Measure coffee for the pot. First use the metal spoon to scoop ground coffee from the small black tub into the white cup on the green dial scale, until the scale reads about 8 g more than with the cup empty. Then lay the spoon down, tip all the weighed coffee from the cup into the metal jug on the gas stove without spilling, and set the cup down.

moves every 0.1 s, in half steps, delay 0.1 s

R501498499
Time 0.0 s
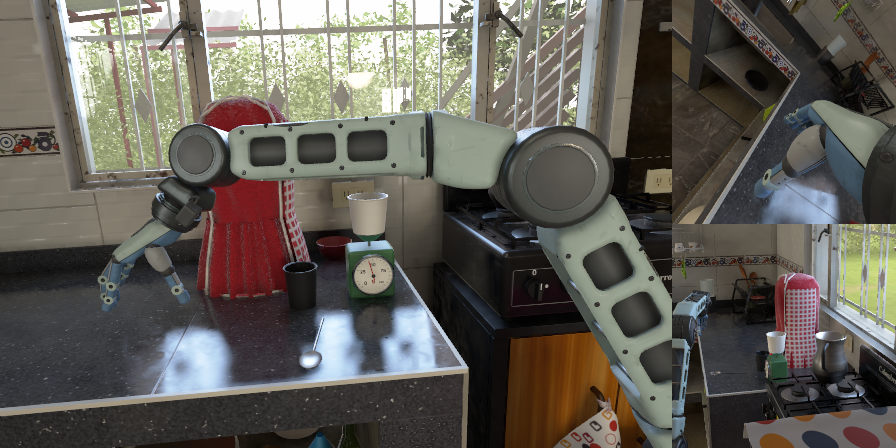C515 R434560386500600500400500491081t513490603i518589604m503590605r489590602l476588586e563522376

Rm500499500
Ri498500500m500484499r500491501l500498501
Ri496500500m500463488r500464495l502480506
Ri496500500m501454468r502447472l505455497
Rm502466464r502458456l506449473
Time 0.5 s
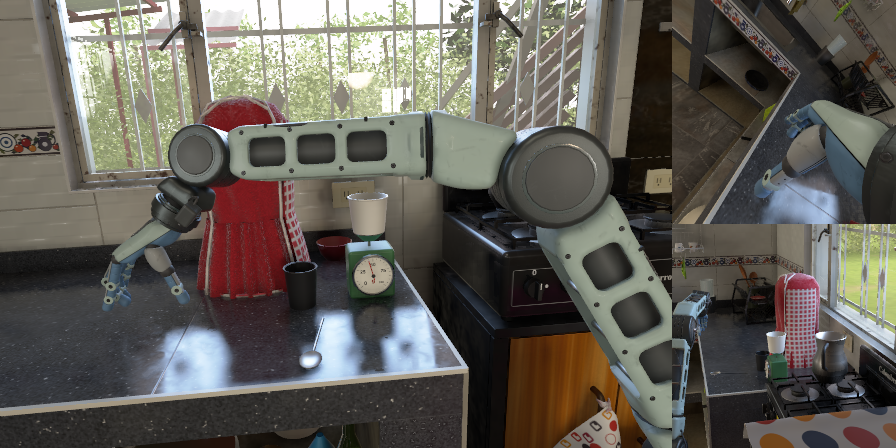C515 R434560386500600500400500491068t513490603i514589604m504551591r490551595l479564591e563522376

Rm501486474r502482464l503470461
Rl501491469
Rm500499494l500500489
Rt500501500i499499500r500501496l501500496
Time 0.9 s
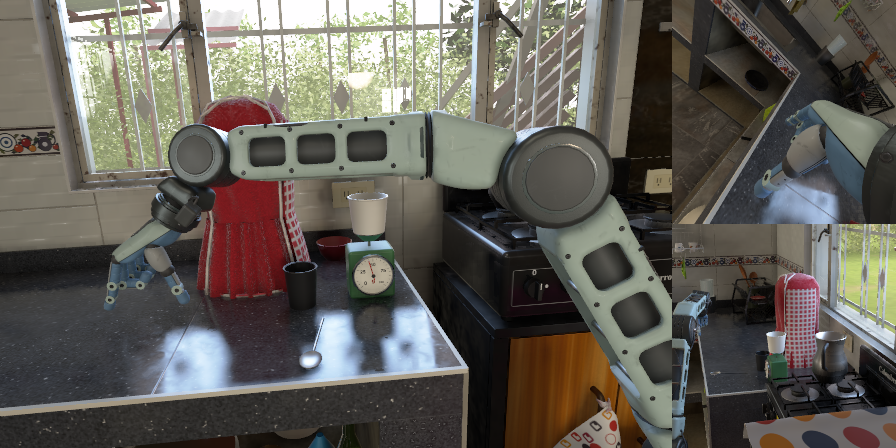C515 R434560386500600500400500491060t513489603i513588604m505537565r491533559l482532552e563522376

R503496503500502500500t500508501i499492499
R503494506500506500500t500511498i499488493
R502492514499514501500t500513492i500488489
R502492523500522503500t500512487i501490488
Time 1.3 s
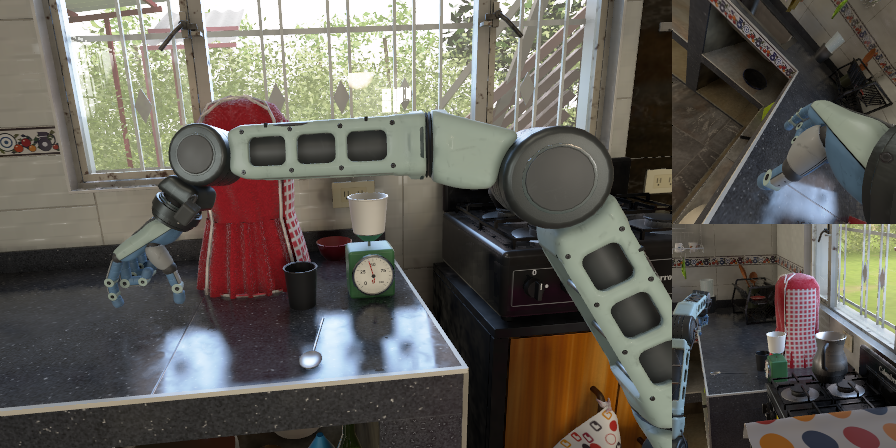C515 R434560388499600499400499496041t513502601i512573599m505536563r492534556l482532550e563522376

R500490530500528503500t500510489i501490493
R499488535497534503500t500511494i501490497
R501490537497538503500t501511498i501490499
R503490540500538503500t501512499i501492500
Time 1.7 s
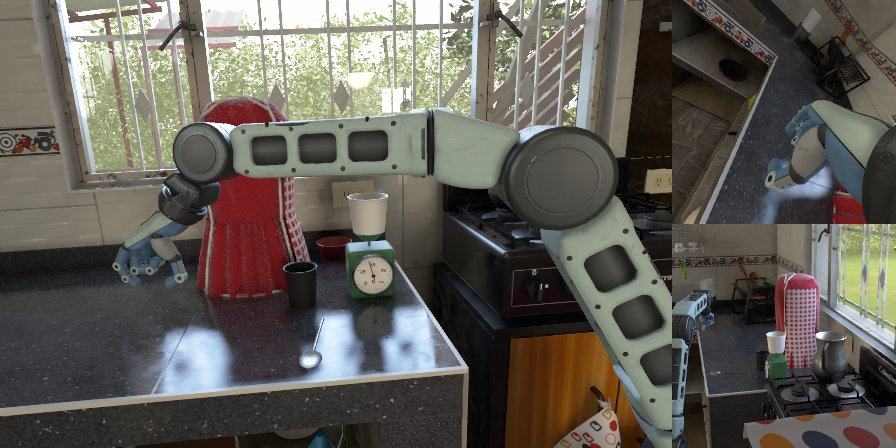C515 R433558395497600498402498521020t513516591i514561592m505536563r492534556l482532550e563521373

R505492541500538503500
R508494541498538504500i501496500
R509498540498538504500t500499500i500498499
R511498539500536503500t500501498i501490496m500500498r500500499l500501499
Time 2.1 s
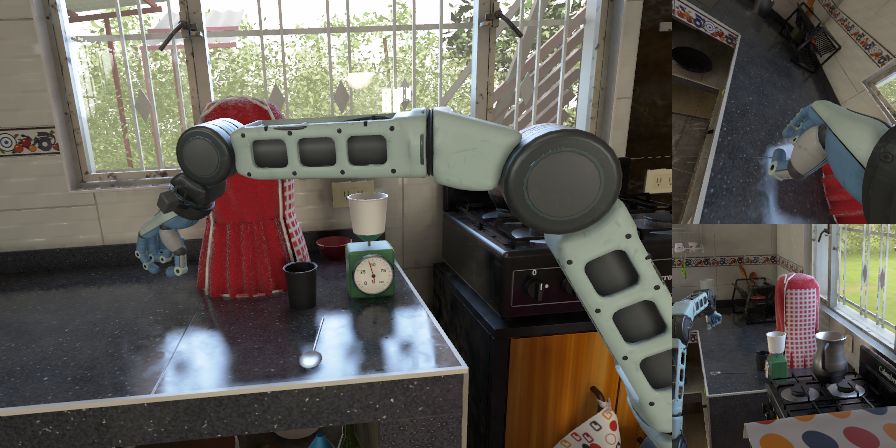C515 R434557404494600498412496548010t514523590i515555592m505536563r492534556l482532550e563521371

R512500540500538503500t500499500i500499500m501500500r500499500l500501500
R513500539500538503500t501506498i501495498m500501500r500500499l500500499
R516502539500538503500t502515494i502489494m500500498r500500498l500500498
R519504539500538503500t500500501i499503501m500500501r500500501l500499500
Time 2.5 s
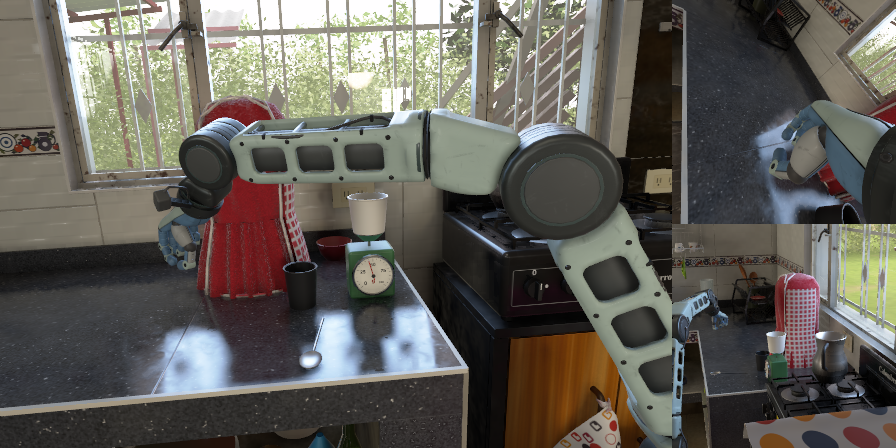C515 R437558413492600499429495571000t515530588i516547588m505537561r492534554l482533549e561522368

R521504538501538504500m500500501r500500501l500500501
R521506538501538504500
R524506535500536503500t500497501
R526508535501536501500
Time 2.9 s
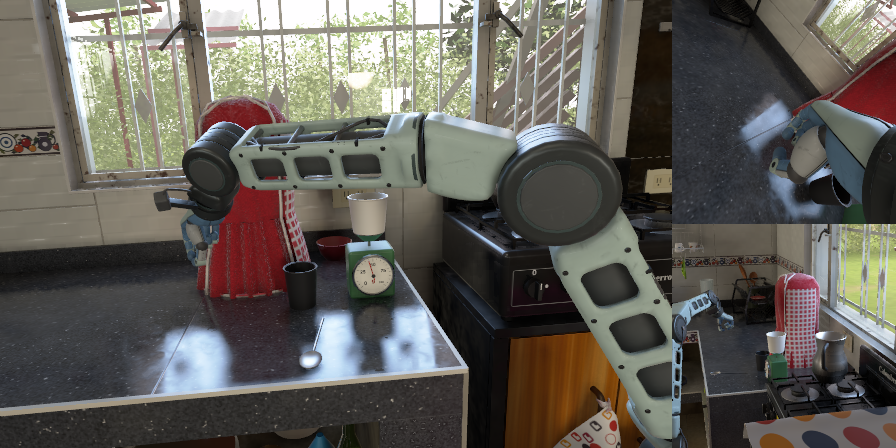C515 R441560422489599502452493587008t514525590i515554591m505536562r492534556l482533550e560522366

R528508531503538503500
R530510530503538503500
R530508530503538503500
R531508529503538503500
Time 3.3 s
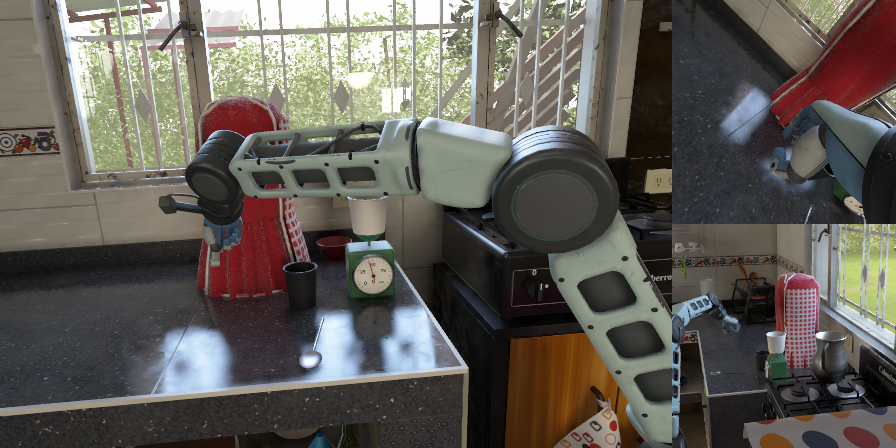C515 R447562429488599507479491597008t515525590i515554591m505536562r492534556l482533550e558523363

R534510526501536501500
R534510526501536501500
R534510523503538503500
R536510519503538503500
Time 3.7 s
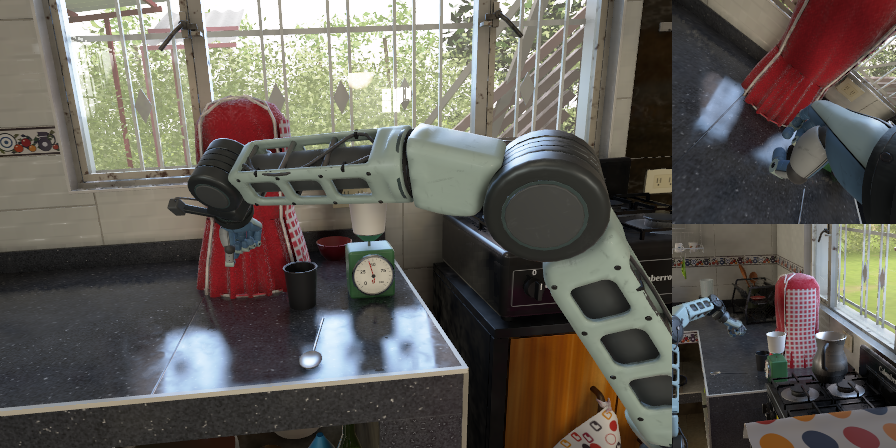C515 R454565435488599511508490599008t515525590i515554591m505536562r492534556l482533550e556525361

R539510516503536503500
R539510516504538502500
R537510515503538500500
R538512512503536500500
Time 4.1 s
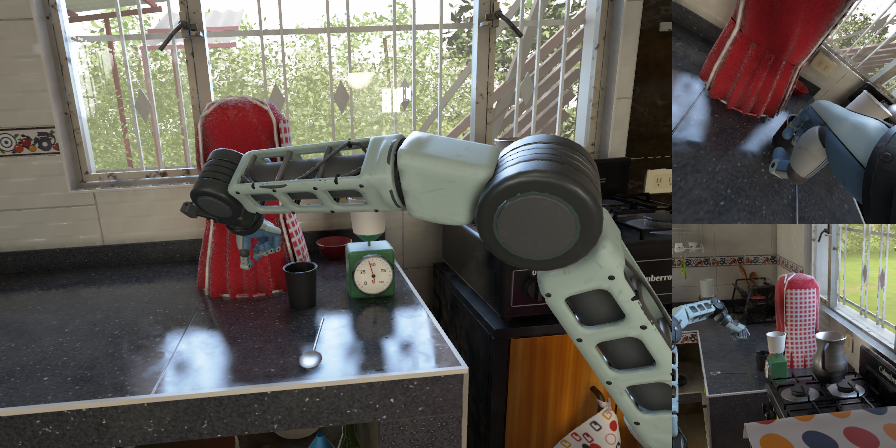C515 R462568439491598516535488593008t515525590i515554591m505536562r492534556l482533550e553527359

R541512509504538502500
R539514505504538502500
R538516504503536500500
R540514502503536500500
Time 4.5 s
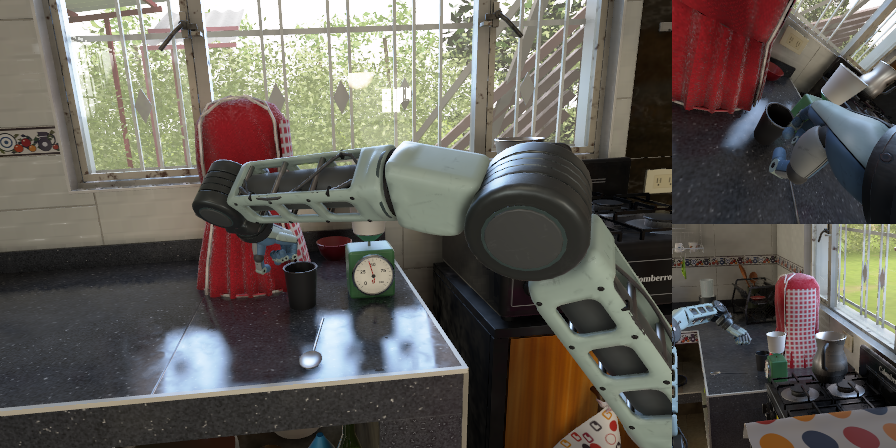C515 R470572441495598521560486579008t515525590i515554591m505536562r492534556l482533550e551528358

R538516501503538500500
R538518498503538500500
R537520494504538499500
R536518492504538499500
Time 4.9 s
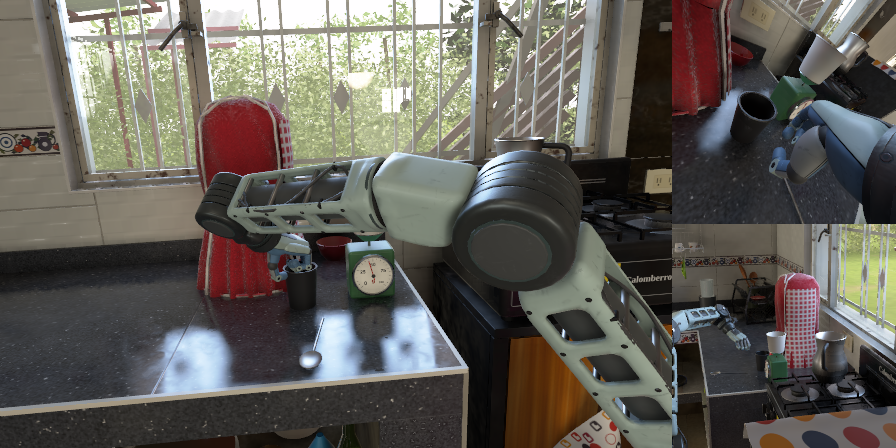C515 R479576441501597524580485558008t515525590i515554591m505536562r492534556l482533550e547531357

R535522491504538499500
R535524488503536500500
R532524485503536500500
R528526483503538497500
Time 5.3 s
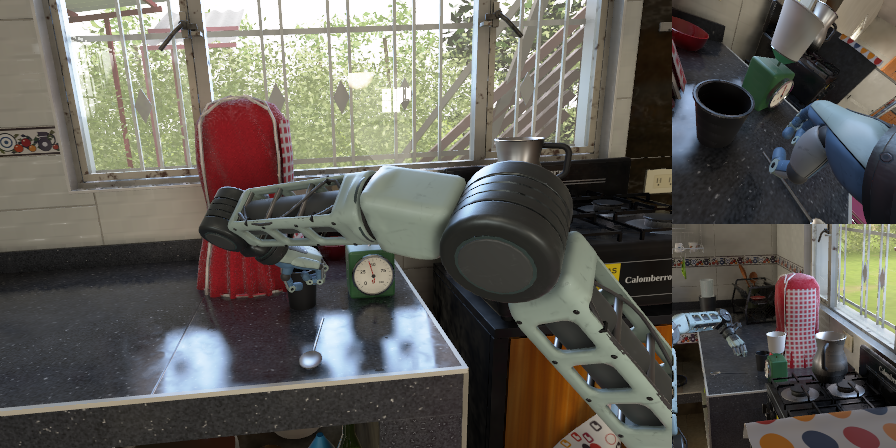C515 R486581438508596525593484533008t515525590i515554591m505536562r492534556l482533550e544533356

R527530482503538497500
R527532479503538497500e484512503
R525528480503534497500e487510504
R521524484501530499500
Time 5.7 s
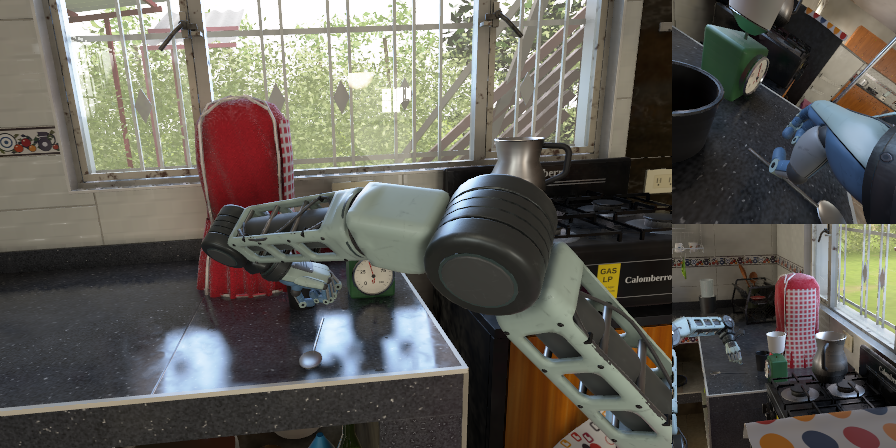C515 R491589434517595524598481505008t515525590i515554591m505536562r492534556l482533550e540536356

R516518485501524499500
R513512491501516499500
R507506493500508500500
hold
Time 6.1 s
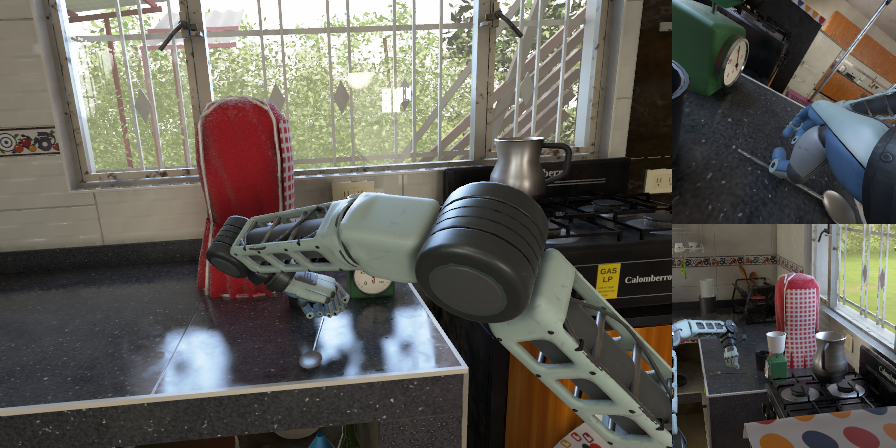C515 R494592432521595523598481492008t515525590i515554591m505536562r492534556l482533550e539538356

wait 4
R503496500
hold
R503496497
hold
hold
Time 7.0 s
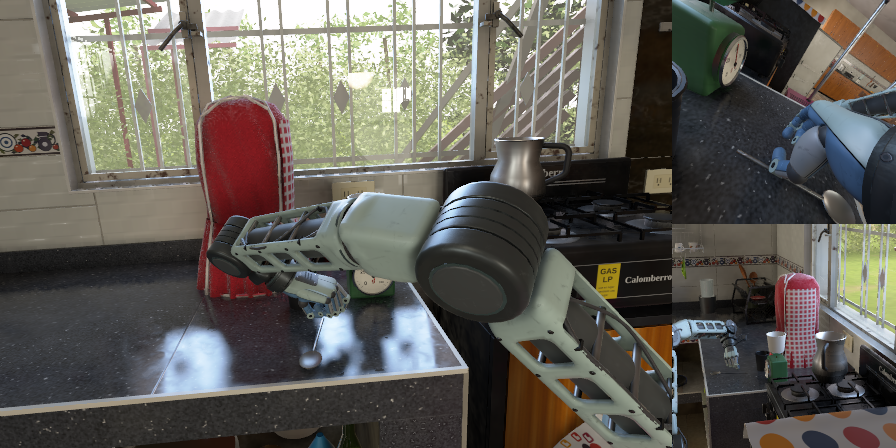C515 R494592432521595522598481492008t515525590i515554591m505536562r492534556l482533550e539538356

hold
R499502501
R496504504500502500500
R496506504
R497506503501502501500
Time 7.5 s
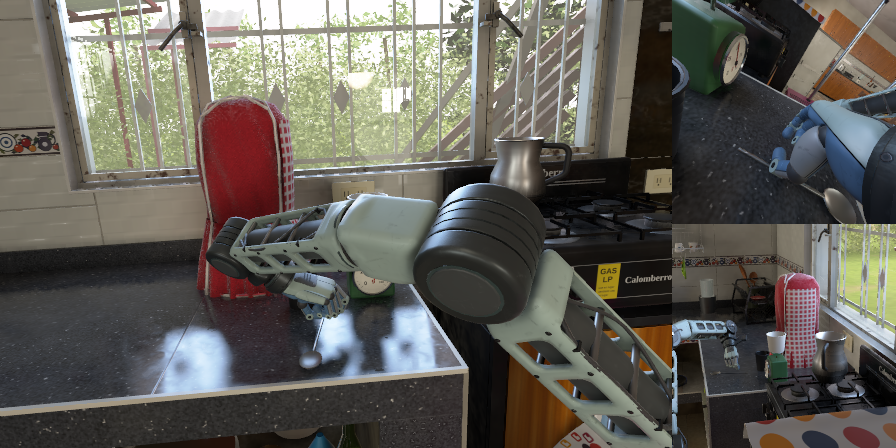C515 R493593433521595522598481492008t515525590i515554591m505536562r492534556l482533550e537539356

R497506503
R496506504500502500500
R494506503
R494506503500502500500
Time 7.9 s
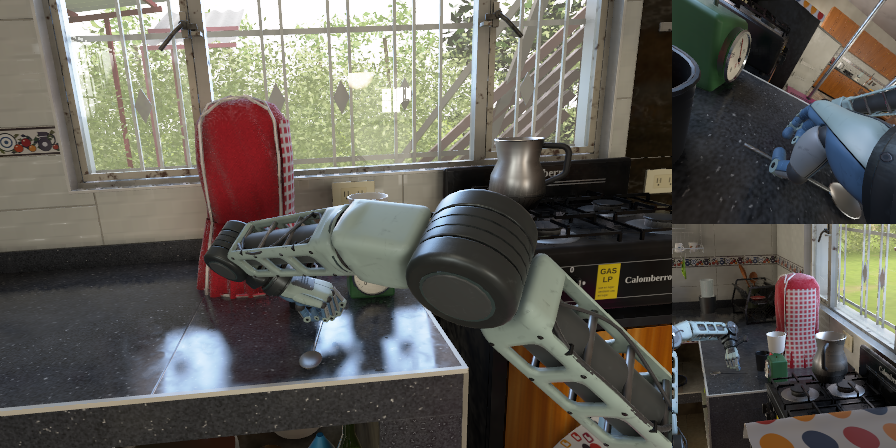C515 R492595433521595522598481490008t515525590i515554591m505536562r492534556l482533550e536541357

R496506501
R497506503
R497506503
R499506501500502500500
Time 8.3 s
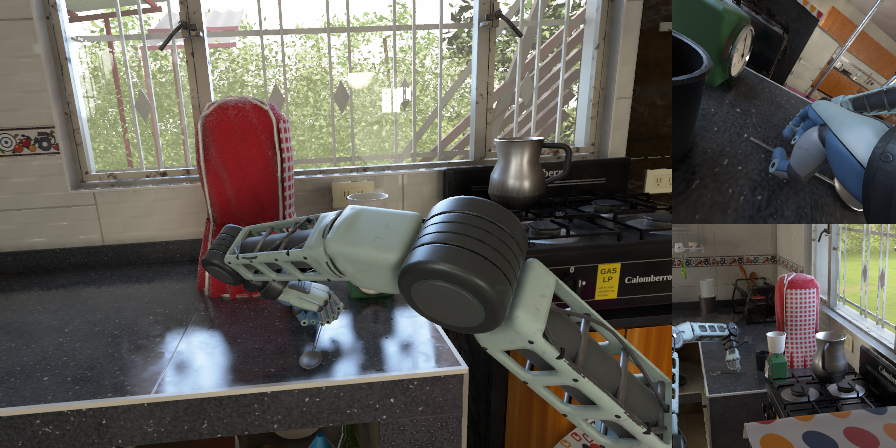C515 R490597434521595522598481490008t515525590i515554591m505536562r492534556l482533550e534542358

R501508499
R501510499
R501510499
R501508499
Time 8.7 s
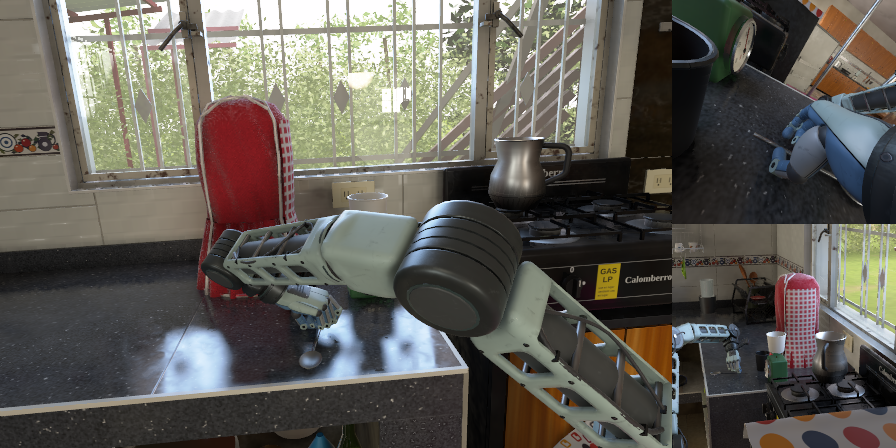C515 R490599434521595522597481489008t515525590i515554591m505536562r492534556l482533550e533543358

R501496499
hold
hold
hold
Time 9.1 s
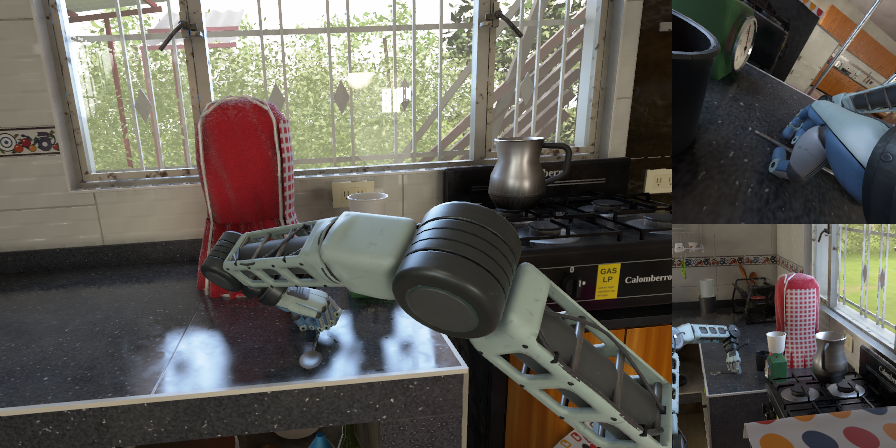C515 R490599434521595522597481489008t515525590i515554591m505536562r492534556l482533550e533543358

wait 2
Rt500502500i500498500
R503498500t500505500i501496500
Ri501495500
Ri501495500
Ri500495500
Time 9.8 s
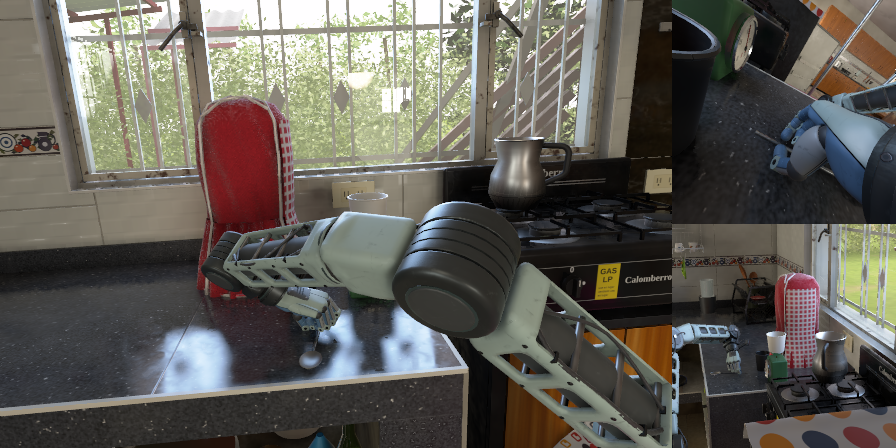C515 R490599434521595522597481489001t515529590i516549591m505536562r492534556l482533550e533543358

Rt500501500i500495500
Rt499502500i500495500
Rt500503500i501496500
Rt500504500
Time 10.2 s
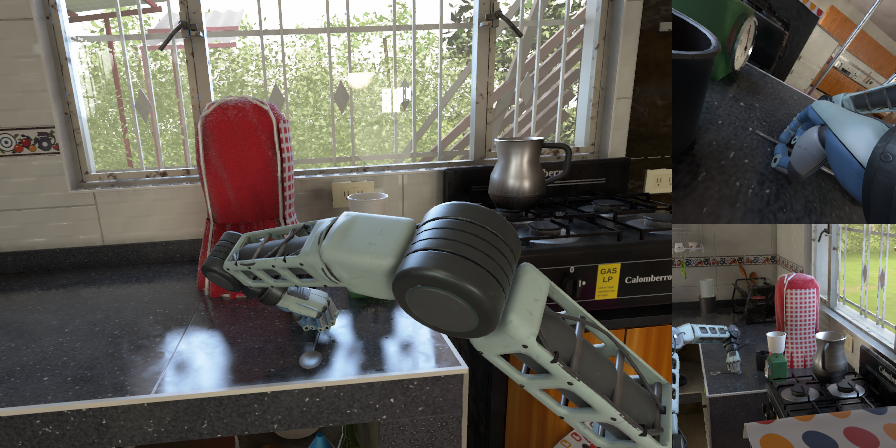C515 R490599434521595522597481489000t515531591i516545593m505536562r492534556l482533550e533543358

Rt500501499i500498499
R501500499t501503498i501496497m500500498r500500498l500500498
Rt501503497m500500497l501500498
Rt501505498i501495497r500500497
R503500500t500505498m500500497l501500498
Rr500500498
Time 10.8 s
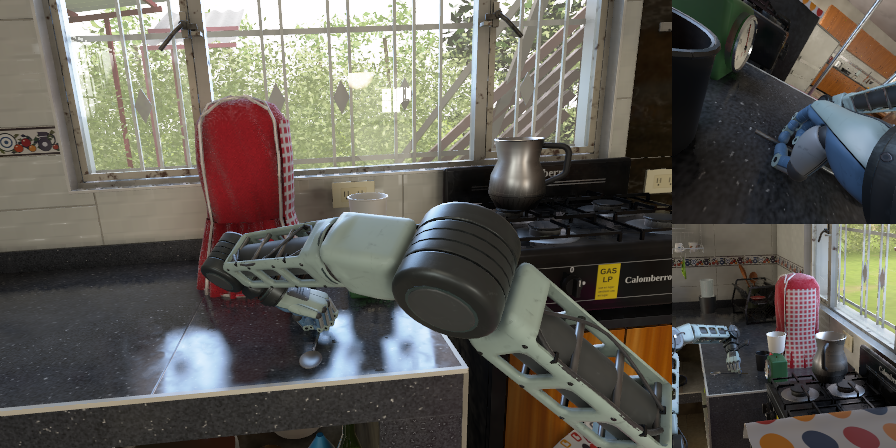C515 R490600434521595522597481489000t515531590i517544592m505537558r492534552l483533547e533543358

Rm500500497r500500498l500500498
hold
Rm500500498r500500498l500500498
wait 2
R501492499m500501499r500501499l500501499
R501486499
R504478499
